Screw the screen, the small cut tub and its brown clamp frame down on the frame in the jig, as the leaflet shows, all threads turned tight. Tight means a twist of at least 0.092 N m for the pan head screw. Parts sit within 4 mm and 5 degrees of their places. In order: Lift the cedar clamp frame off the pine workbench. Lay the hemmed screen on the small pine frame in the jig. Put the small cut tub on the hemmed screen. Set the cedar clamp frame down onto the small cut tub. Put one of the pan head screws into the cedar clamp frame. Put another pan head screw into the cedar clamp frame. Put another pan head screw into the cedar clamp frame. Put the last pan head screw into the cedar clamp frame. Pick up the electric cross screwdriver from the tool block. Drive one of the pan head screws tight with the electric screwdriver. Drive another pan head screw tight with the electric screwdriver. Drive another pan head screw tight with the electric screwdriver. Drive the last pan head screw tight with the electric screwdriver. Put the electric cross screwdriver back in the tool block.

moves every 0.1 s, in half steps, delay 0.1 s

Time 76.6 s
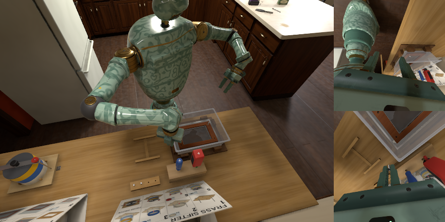C552 R506674339500600500595500470008e434611343 L587681435454583468519474405057e611635525

R615516547
R619524542
R619526536
R619526536
R621526536
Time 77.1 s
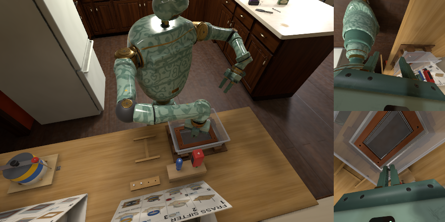C552 R537680350499600500595501470008e467615344 L587681435455583468519474405057e611635525

R621530536
R614538533
R600550530
R565558519
R529558508
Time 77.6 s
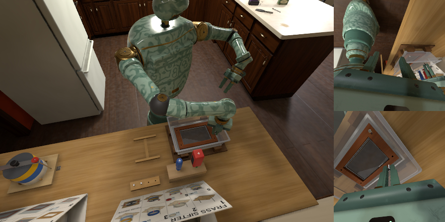C552 R564691359499600500595501470008e494623357 L587681435454583468519474405057e611635525

R508538501
hold
hold
hold
R500508502
R502514504
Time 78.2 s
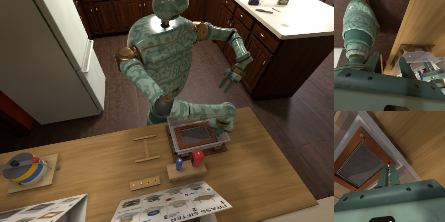C552 R565696359500600500595500470008e495626359 L587681435454583468519474405057e611635526

R502514502
R500510500
R498510498
R498508498
R500508500
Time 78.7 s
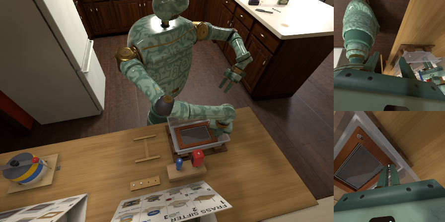C552 R565700359500600500595500470008e495628359 L587681435454583468519474405057e611635525

R500508502
R500506502
hold
hold
hold
